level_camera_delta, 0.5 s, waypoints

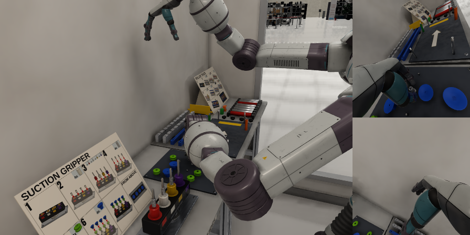R -70 88 1226, 0 100 0, -91 0 42, 119, tips 21 -14 152, 30 130 154, 6 130 155. L 54 636 1101, 0 100 0, 26 0 -97, 22, tips 22 -37 153, 34 -79 155, 9 -80 154. Base. Camera 670, -1 36 93, 100 4 0

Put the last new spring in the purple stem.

R500500500 L500502500500500500490t499496500i500507500m500506500 B500500500
